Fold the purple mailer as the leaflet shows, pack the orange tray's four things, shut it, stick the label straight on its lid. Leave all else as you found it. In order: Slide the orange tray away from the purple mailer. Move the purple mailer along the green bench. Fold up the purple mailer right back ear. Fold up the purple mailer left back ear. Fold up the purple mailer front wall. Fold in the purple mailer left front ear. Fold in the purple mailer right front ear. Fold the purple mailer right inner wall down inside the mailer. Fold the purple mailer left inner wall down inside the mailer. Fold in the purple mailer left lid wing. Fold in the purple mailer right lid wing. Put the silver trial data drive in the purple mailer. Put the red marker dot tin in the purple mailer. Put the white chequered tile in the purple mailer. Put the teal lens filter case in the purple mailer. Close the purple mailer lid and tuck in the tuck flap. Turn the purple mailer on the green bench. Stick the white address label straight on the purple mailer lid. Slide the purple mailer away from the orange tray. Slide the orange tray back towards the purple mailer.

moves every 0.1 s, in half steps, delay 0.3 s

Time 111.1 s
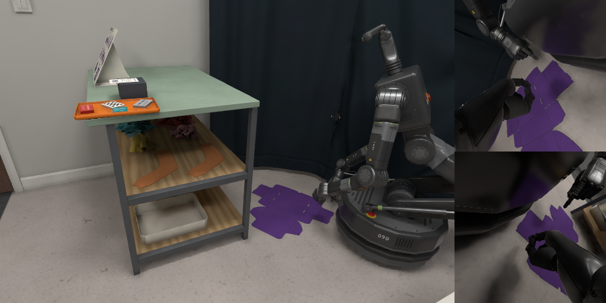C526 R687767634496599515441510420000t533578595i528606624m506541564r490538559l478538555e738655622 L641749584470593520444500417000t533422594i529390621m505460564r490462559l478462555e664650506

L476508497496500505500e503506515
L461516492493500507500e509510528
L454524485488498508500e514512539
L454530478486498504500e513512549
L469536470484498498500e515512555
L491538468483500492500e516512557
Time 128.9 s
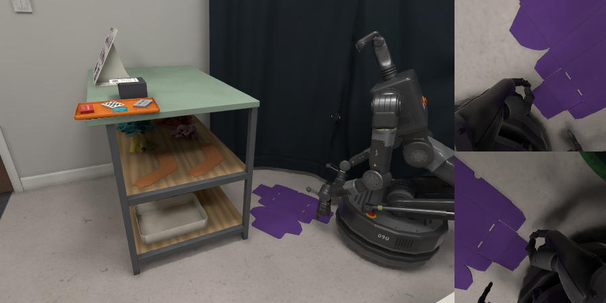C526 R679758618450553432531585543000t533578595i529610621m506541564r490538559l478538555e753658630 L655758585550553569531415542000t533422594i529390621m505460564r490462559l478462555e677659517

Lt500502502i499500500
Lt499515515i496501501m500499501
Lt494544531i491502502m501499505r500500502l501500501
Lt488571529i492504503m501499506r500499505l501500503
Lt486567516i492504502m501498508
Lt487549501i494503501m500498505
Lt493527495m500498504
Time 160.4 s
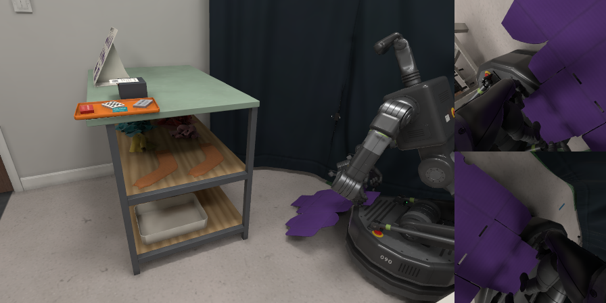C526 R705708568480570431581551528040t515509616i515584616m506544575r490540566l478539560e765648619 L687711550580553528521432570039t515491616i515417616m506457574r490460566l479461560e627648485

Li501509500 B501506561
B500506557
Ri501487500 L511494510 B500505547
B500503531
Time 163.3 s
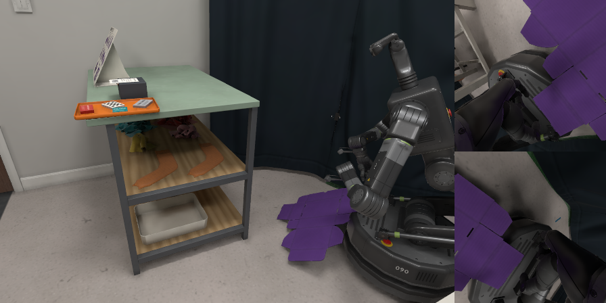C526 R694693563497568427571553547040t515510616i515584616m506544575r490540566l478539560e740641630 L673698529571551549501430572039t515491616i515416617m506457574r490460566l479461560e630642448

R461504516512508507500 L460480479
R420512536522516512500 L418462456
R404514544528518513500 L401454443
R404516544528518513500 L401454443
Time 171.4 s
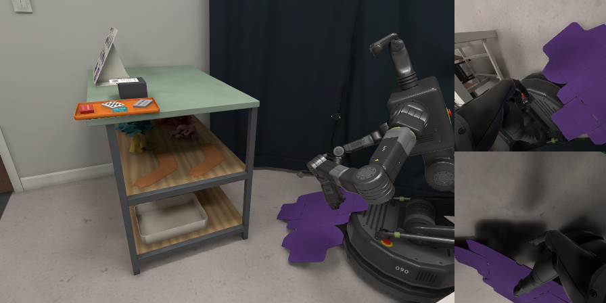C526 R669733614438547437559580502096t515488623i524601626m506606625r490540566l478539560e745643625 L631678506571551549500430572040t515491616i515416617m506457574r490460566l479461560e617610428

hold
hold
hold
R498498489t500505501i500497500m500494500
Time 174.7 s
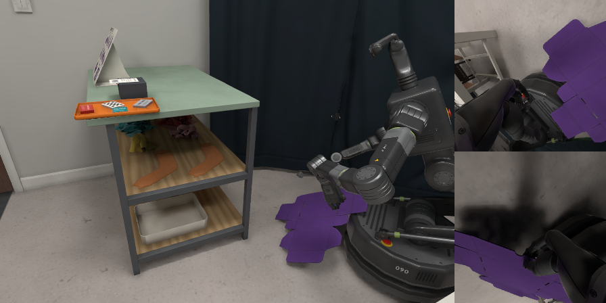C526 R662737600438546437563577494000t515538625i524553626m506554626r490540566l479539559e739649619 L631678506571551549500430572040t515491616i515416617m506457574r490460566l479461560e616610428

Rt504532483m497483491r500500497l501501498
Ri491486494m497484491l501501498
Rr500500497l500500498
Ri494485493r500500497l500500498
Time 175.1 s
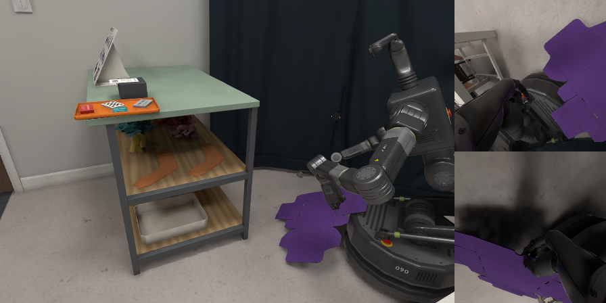C526 R662737600438546436563577494000t516540624i528551624m508552625r490540563l479540556e739649619 L631678506571551549500430572040t515491616i515416617m506457574r490460566l479461560e616610428

hold
Ri501483492m499483490r500501497l500501498
R500494500
R493480500503496501500
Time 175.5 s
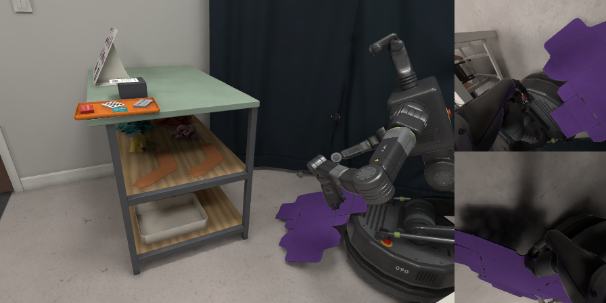C526 R662737600438546436563578494000t514540624i518552625m505552625r491540559l479540553e739649619 L631678506571551549500430572040t515491616i515416617m506457574r490460566l479461560e616610428

R486464500508492502500i495486493r499501499l500501499
R477448498515488505500
R473438496519486504500
R466430496522482505500r500501499
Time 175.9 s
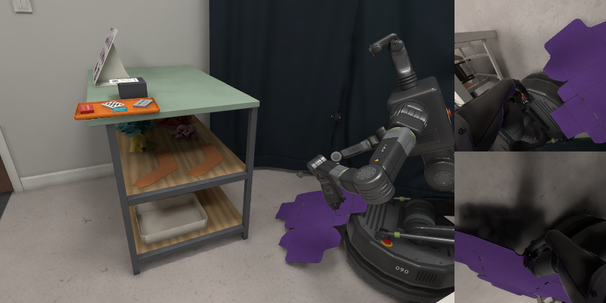C526 R661734600439547436563578497000t516540624i526551625m507552625r491541557l479541552e739648620 L631678506571551549500430572040t515491616i515416617m506457574r490460566l479461560e616610428

R462424496523480506500e485482529
R462424496524480508500e480482528
R462424494524480508500
R465428494523480506500
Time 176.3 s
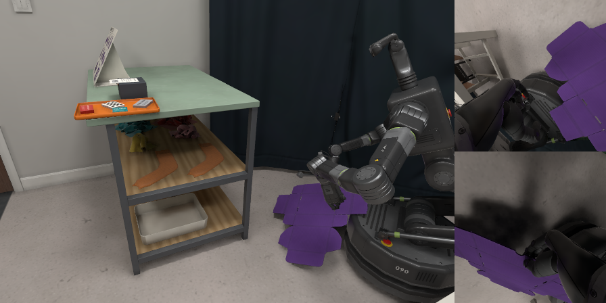C526 R655721599445554437560579516000t516540624i525551625m507552625r490542556l478542551e739645624 L631678506571551549500430572040t515491616i515416617m506457574r490460566l479461560e616610428

R464428493523480506500
R464430493523480506500
R466428491523480506500
R468432492523480506500
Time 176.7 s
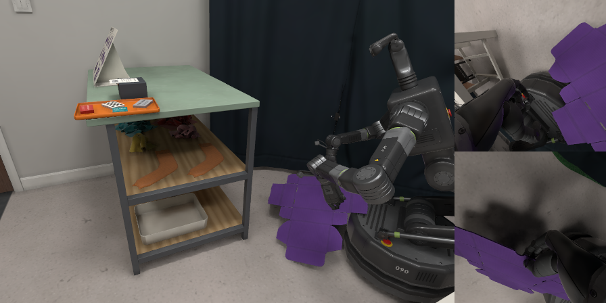C526 R647706598451563440552576538000t516540624i525551625m507552625r490543556l478542551e734642629 L631678506571551549500430572040t515491616i515416617m506457574r490460566l479461560e616610428

R469434489523480506500e453488512
R469434489526480507500e449486510
R469434489526482507500e449486507
R471436488523480506500
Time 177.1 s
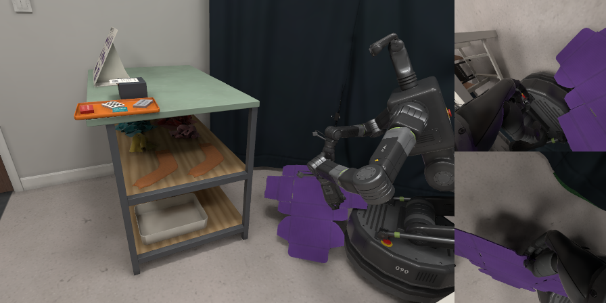C526 R640692597456572446542570558000t516540624i525551625m507552625r490543556l478542551e726641631 L631678506571551549500430572040t515491616i515416617m506457574r490460566l479461560e616610428

R473438489523480506500
R473440489523480506500
R473442489523482506500
R475448488523482506500
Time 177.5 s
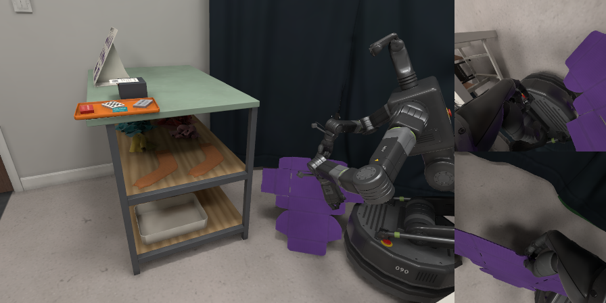C526 R634679595460579453529559576000t516540624i525551625m507552625r490543556l478542551e716637633 L631678506571551549500430572040t515491616i515416617m506457574r490460566l479461560e617610428

R479456490520484506500e455480501
R485468491515488505500
R491478494509492503500
hold
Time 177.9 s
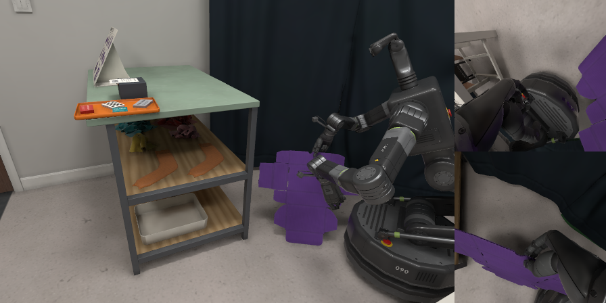C526 R628668593462585463515545588000t516540624i525551625m507552625r490543556l478542551e705634633 L631679506571551549500430572040t515491616i515416617m506457574r490460566l479461560e617610428

R500496500
hold
hold
R502496499500500500500
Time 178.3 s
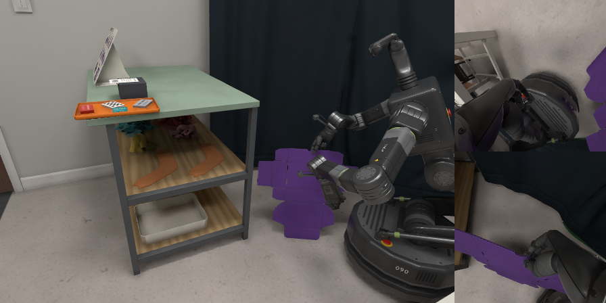C526 R626664592463587466510540591000t516540624i525551625m507552625r490543556l478542551e700632633 L631678506571551549500430572040t515491616i515416617m506457574r490460566l479461560e617610428

R500490500e502500492 L500492500
R500480500e510498482 L500482500e506490501
R501470502501500502500e517488475 L501472502501500502500e509482503
R501462502e520474472 L501464502e512474504
R501456502499500503500e523462470 L500458500e513466506
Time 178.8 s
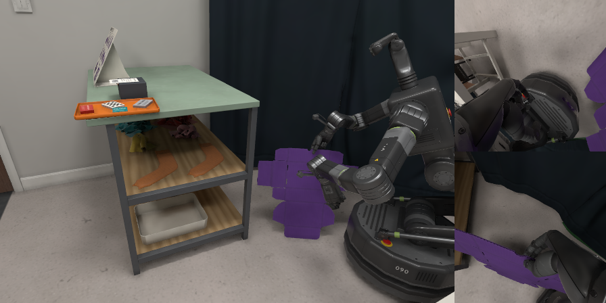C526 R626663592463587467510540591000t516540624i525551625m507552625r490543556l478542551e700632632 L630678506571551549500430572040t515491616i515416617m506457574r490460566l479461560e617610428

R502450499e522456469 L500452500e515460505
R502444499e520454468 L501446502499500503500e515456505
R501442502e515454468 L503444501e512454504
R501450502e516452473 L503450501e512456504
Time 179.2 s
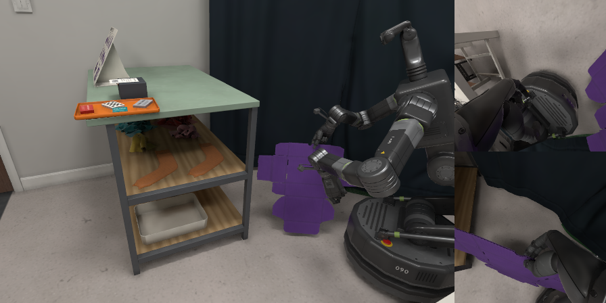C526 R626655592462586467510539591000t516540624i525551625m507552625r490543556l478542551e704627626 L630669506570551550501430571040t515491616i515416617m506457574r490460566l479461560e619604428

R503456501501500502500e516450477 L500456500e513458506
R503458501e515450478 L500458500e512460507
R502454499e513450477 L502456499e511458505
R502454499e511452476 L503454501e511458505
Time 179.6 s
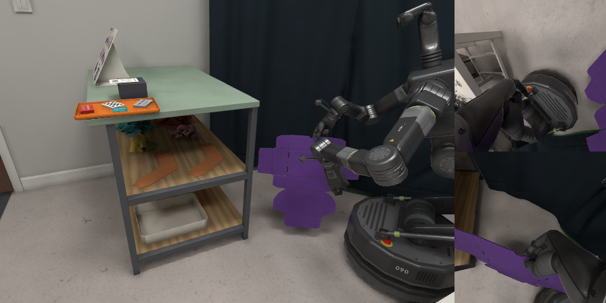C526 R626644592462586467510539591000t516540624i525551625m507552625r490543556l478542551e708617620 L630659506570552550502430571040t515491616i515416617m506457574r490460566l479461560e622594429

R501458502e512452478 L501456502e512460507
R501460502e513450480 L501460502500500500500e512460507
R503456501e510450479 L503456501e512456507
R503458501e510452479 L503458498e511458505
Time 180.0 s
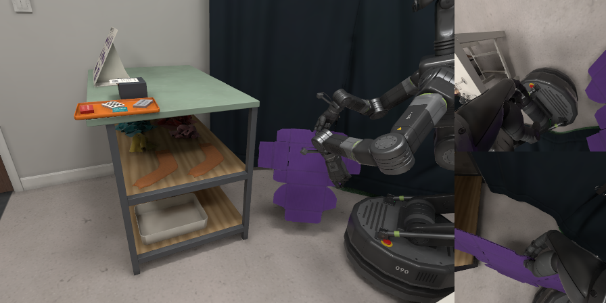C526 R626634592461586467509539592000t516540624i525551625m507552625r490543556l478542551e711606615 L630649506570552550501430571040t515491616i515416617m506457574r490460566l479461560e624584430

R503456501e508452480 L502454499e511456505
R503456501e508452480 L503456501e509456506
R503454501e506452480 L503454501e509456506
R502458499e506454480 L503458501e509458506
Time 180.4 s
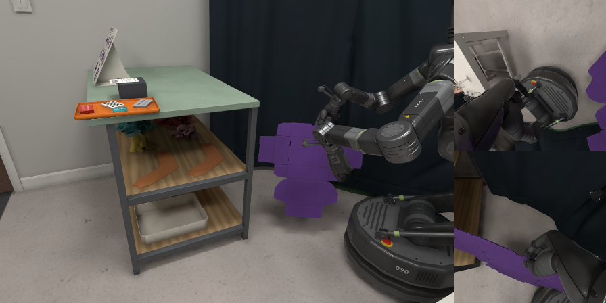C526 R626625592462586467509539592000t516540624i525551625m507552625r490543556l478542551e714593610 L630640506570551550501430571040t515491616i515416617m506457574r490460566l479461560e627573431

R503460501e506454480 L501460502500500500500e507458507
R503460501499500498500e506454480 L500458500e507458507
R503456501e504454481 L502456499e508456504
R503456501t504534482i495487494e504456481 L503456501e508456504
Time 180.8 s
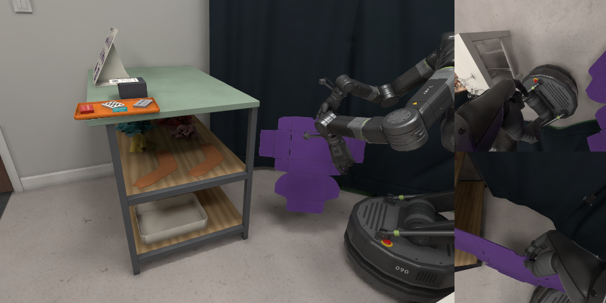C526 R626617592462586467509539592000t516540624i525551625m507552625r490543556l478542551e715586607 L630632506570551549501430571040t515491616i515416617m506457574r490460566l479461560e629566432

R503458501e507458481 L503458501e506458506
R502458499e505458482 L503458501e506458506
R502456499e504458481 L502456499499500498500e505456504
R503460501e504460481 L503460501e506458506
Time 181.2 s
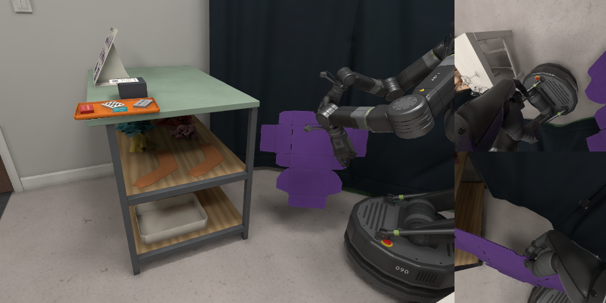C526 R626608592462587467510539591000t515540624i524552625m507552625r490543556l478542551e716576603 L630623506570551550501430571040t515491616i515416617m506457574r490460566l479461560e630557433

R503460501e504460481 L503458501e505458504
R503460501e504460481 L503458501e507458503
R503458501e503460479 L502458499e504456502
R503460501e503462476 L502460499e505456504
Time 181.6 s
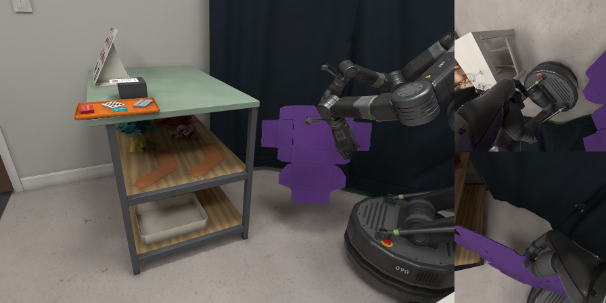C526 R626600592463587467510539591000t515540624i523552625m507552625r490543556l478542551e717567599 L631615506571551549501430571040t515491616i515416617m506457574r490460566l479461560e631548434

R503464501e502462474 L503464501e504458507
R504476499499500498500e503470476 L504474499e504466507
R503484501e500484478 L503482501e502478503
R502492499e500498481 Le501492502
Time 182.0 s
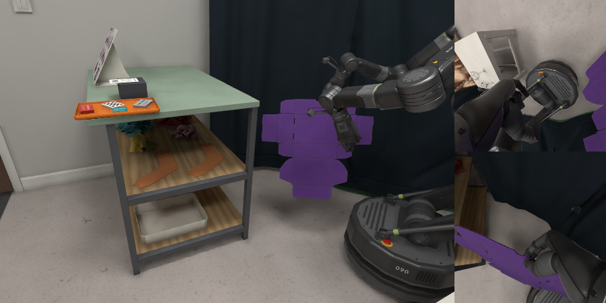C526 R626592592462587467510539591000t515540624i523552625m507552625r490543556l478542551e718559594 L630606506571551549501430571040t515491616i515416617m506457574r490460566l479461560e633538435

Re500504488
hold
hold
hold
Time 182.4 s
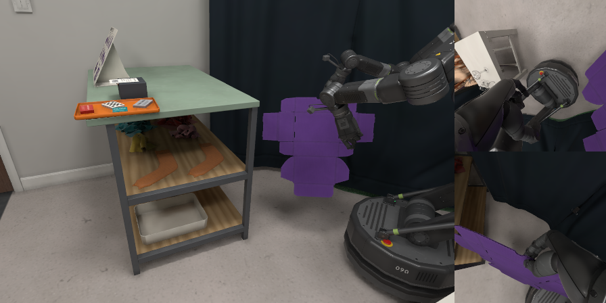C526 R626590592463587467510539591000t515540624i523552625m507552625r490543556l478542551e719555590 L631604506571551549501430571040t515491616i515416617m506457574r490460566l479461560e633533436

Rt503533482
hold
L503494505502496499500
L504490514505490497500
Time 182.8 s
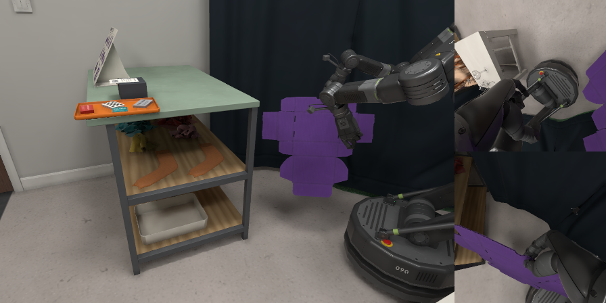C526 R626590592463587467510539591000t515540624i523552625m507552625r490543556l478542551e719555589 L631604506571551549501430571040t515491616i515416617m506457574r490460566l479461560e633533436

L505488523508484495500
L506482532511478491500e500496493
L506478539514472488500e501494490
L504470546517464486500e504494488
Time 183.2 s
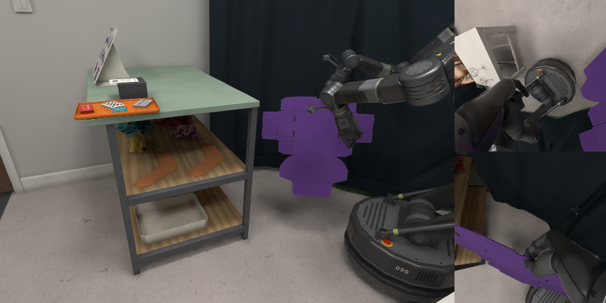C526 R626590592463587467510539591000t515540624i523552625m507552625r490543556l478542551e719555589 L631603508569548554496428570040t515491616i515416617m506457574r490460566l479461560e634534435

L499462553520458482500e507496486
L492454558522452479500e506496484
R503498501 L484448559521446474500e507498481
L474440558521440470500e508496480
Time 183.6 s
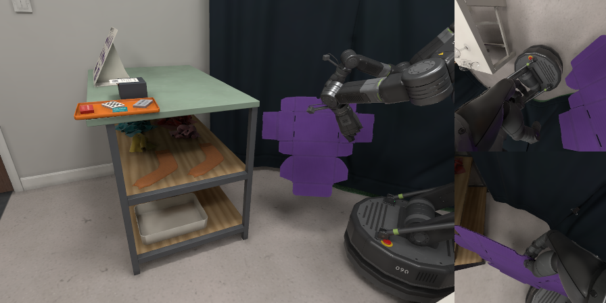C526 R626589592463587467510539591000t515540624i523552625m507552625r490543556l478542551e719555589 L631597517558535573474423558040t515491616i515416617m506457574r490460566l479461560e634533434

L461432554522434464500e510494479
L445426548520430458500e509494477
L433426537519428452500e509494477
L422428527520426446500e511494476
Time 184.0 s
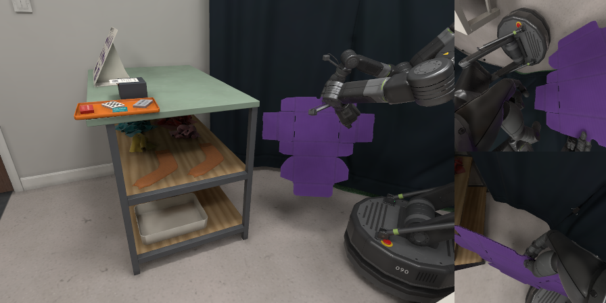C526 R626589592463587467510539591000t515540624i523552625m507552625r490543556l478542551e719555589 L624583532522511597436427523040t515491616i515416617m506457574r490460566l479461560e636532429

L410432512518422440500e512492475
L402444497517422434500e512492475
L399454480517422427500e512490475
L399468466516422422500e512490475
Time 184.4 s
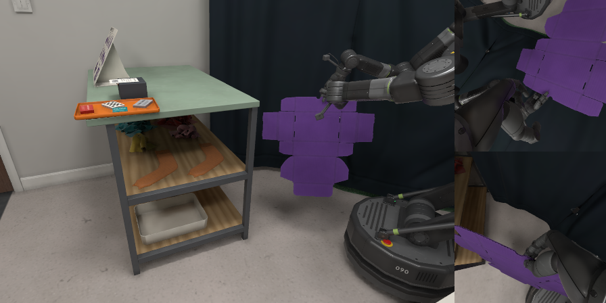C526 R626590592463587467510539591000t515540624i523552625m507552625r490543556l478542551e719555589 L608570538477500597415452480040t515491616i515416617m506457574r490460566l479461560e637531426

L406484452515424421500e512490475
L417498442515428421500e513490477
L429510436516430418500e513488477
L443518432514432416500
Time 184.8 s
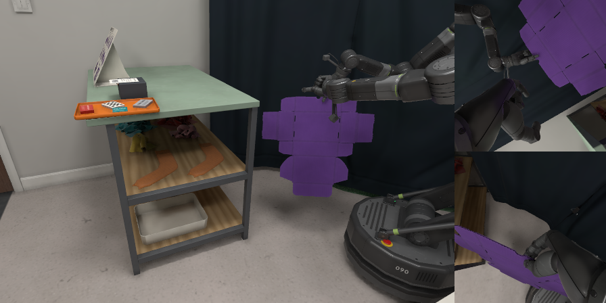C526 R626590592463587467510539591000t515540624i523552625m507552625r490543556l478542551e719555589 L584563532431517570429502430040t515491616i515416617m506457574r490460566l479461560e639528421

L460524435512438420500
L476520442511444426500
L489514450510448431500e508496487
L498500461508456440500e509502492
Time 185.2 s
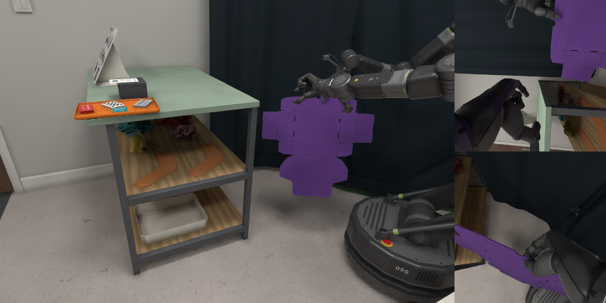C526 R626590592463587467510539591000t515540624i523552625m507552625r490543556l478542551e719555589 L570567517427558537485539409040t515491616i515416617m506457574r490460566l479461560e641525416

L510488475505466446500e505500497
L516470487505476453500e502498499
L522458497502486460500e498500501
L525446505501496468500e498502501
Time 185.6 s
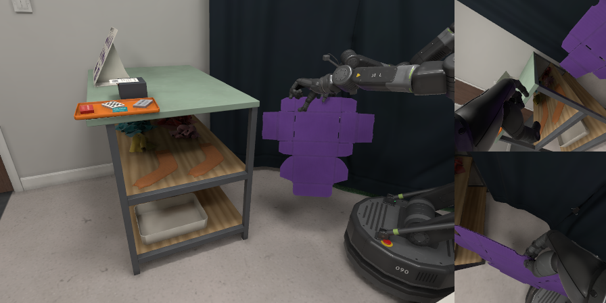C526 R626590592463587467510539591000t515540624i523552625m507552625r490543556l478542551e719555589 L568571506453586520536540416040t515491616i515416617m506457574r490460566l479461560e643524414

R503496501498500501500 L527436509502504477500e496504505
L528436510502510484500e497504507
R503498501 L530440509501514487500e497504507
L527444509502514492500e497504507
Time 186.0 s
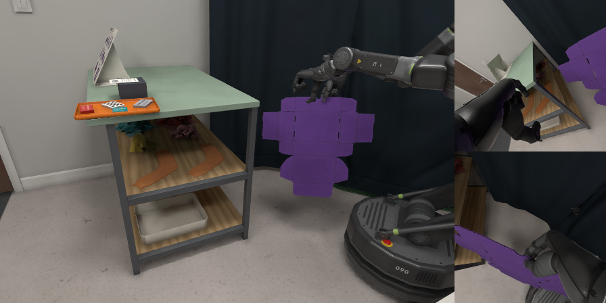C526 R626590592463587467510539591000t515540624i523552625m507552625r490543556l478542551e719555589 L573562506476595519553529420040t515491616i515416617m506457574r490460566l479461560e642524414

L525454505501512494500e498504504
L521462503501510497500e498502504
Rt502533482i497487494m498484491 L516472502501508497500e499502503
L508482502502506499500e499502503
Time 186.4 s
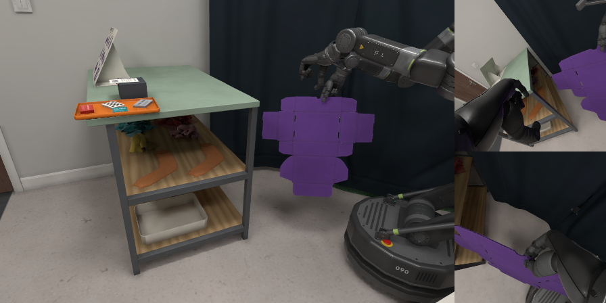C526 R626590592463587466510540591000t515540624i523552625m507552625r490543556l478542551e719555589 L580550508486597522547526416040t515491616i515416617m506457574r490460566l479461560e642525415

hold
hold
L503498501
hold
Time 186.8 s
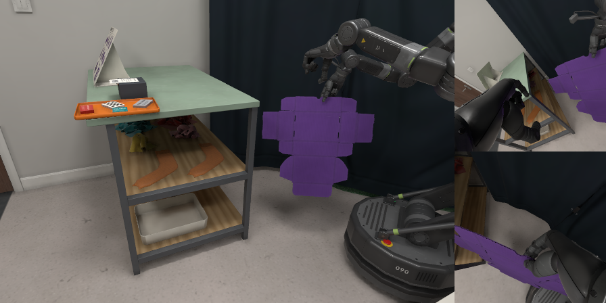C526 R626589592463587466510540591000t515540624i524552625m506552625r490543556l478542551e719555589 L582546508488597523543526414040t515491616i515416617m506457574r490460566l479461560e642525416

R501496502 L503496501
R504486502503496501500 L499490496
R506474501507492503500e503492522 L499484491
R508460502509486503500e506484539 L498482487
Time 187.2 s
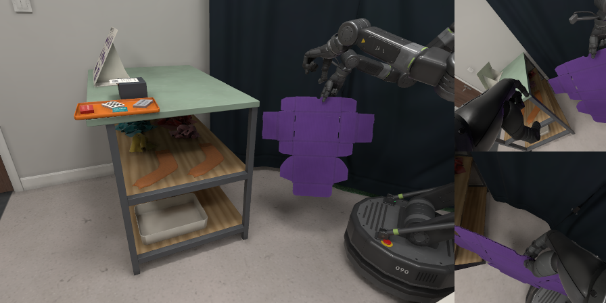C526 R626589592463587466510540591000t515540624i524552625m506552625r490543556l478542551e719555589 L582546508488597523543526414040t515491616i515416617m506457574r490460566l479461560e642525415

R511448505512480504500e507476551 L498482487
R511438505515476505500e506472553 L498482487
R512434504516474506500e505474547 L500482488
R512432504516474506500e505478537 L498482487
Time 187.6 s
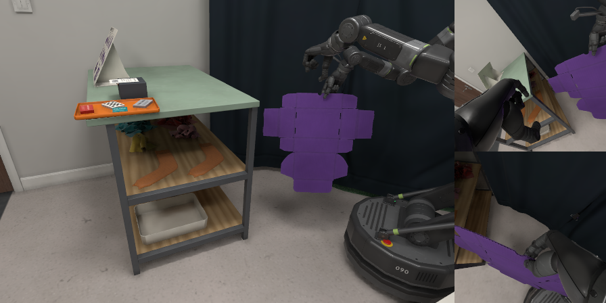C526 R627582592464588469500533594000t515540624i524552625m506552625r490543556l478542551e720552596 L581543505488597523543526414040t515491616i515416617m506457574r490460566l479461560e642523414

R512430504518474505500e505478533 L498482487
R512428504518474505500e504476531 L498482487
R514432503518474505500e504476531 L498482487
R512430504518474505500e504474531 L498482487
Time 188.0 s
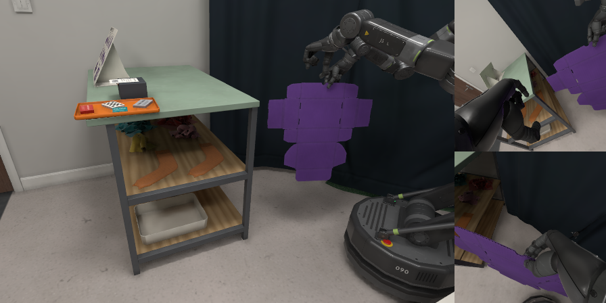C526 R629570593466590473483522596000t515540624i524552625m506552625r490543556l478542551e721548603 L580540503488596523543526414040t515491616i515416617m506457574r490460566l479461560e642521413

R511430502516474506500e500472529 L498484489
R510430501516474506500e500472529 L498488494
R511432498518474505500e499472527
R511430498519474507500e498470526 L503496501
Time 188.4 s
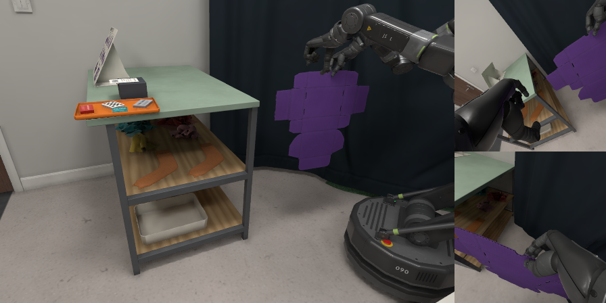C526 R631555594467592479464508593000t515540624i524552625m506552625r490543556l478542551e722543610 L580536500488597523543526414040t515491616i515416617m506457574r490460566l479461560e642519411

R511432498517476508500e500470526
R511432498515476512500
R509430496514478515500
R509432496515478516500
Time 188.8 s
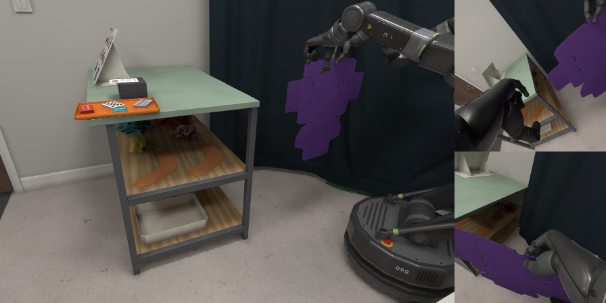C526 R633541594466593485447494585000t515540624i524552625m506552625r490543556l478542551e722537616 L579536499488597523543526414040t515491616i515416617m506457574r490460566l479461560e642518411

R508430495517478518500
R508432495515478516500
R510432493514478517500
R510432493515480519500
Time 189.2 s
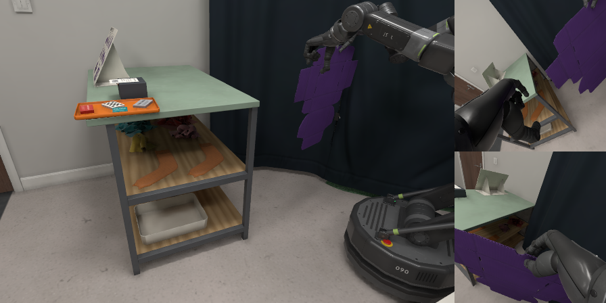C526 R635527593459591490435479573000t515541623i524552625m506552625r490543556l478542551e723532621 L579536499488597523543526414040t515491616i515416617m506457574r490460566l479461560e642518411

R509432492516482521500
R509432492516486521500
R509432492517492522500
R507432493518496527500t502531484m498482489
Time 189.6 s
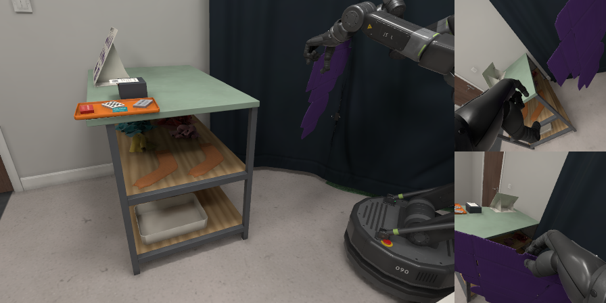C526 R636511591447585494429460558000t515541623i524553625m506553626r490543556l478542551e725526625 L579536499488597523543526414040t515491616i515416617m506457574r490460566l479461560e642518411

R509434492518498527500
R509434492518500527500
R508434490518500527500
R506436491516500528500
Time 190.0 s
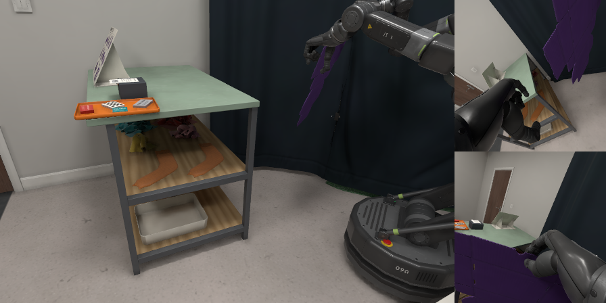C526 R636498590435576500434443549000t515541623i524553625m506553626r490543556l478542551e725524627 L579536499488597523543526414040t515491616i515416617m506457574r490460566l479461560e642518411

R507436493516500528500
R507440493516500525500
R507446493515500523500
R504458495512500518500e497490502
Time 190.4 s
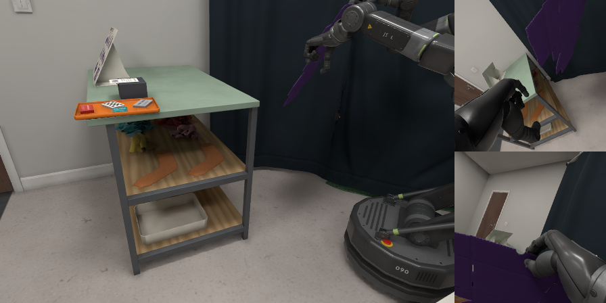C526 R637484588422561509447426541000t515541623i524553625m506553626r490543556l478542551e723521627 L579536499488597523543526414040t515491616i515416617m506457574r490460566l479461560e642518411

R503470498507500514500e499490503
R503484501e498496501
hold
R504498502501500502500
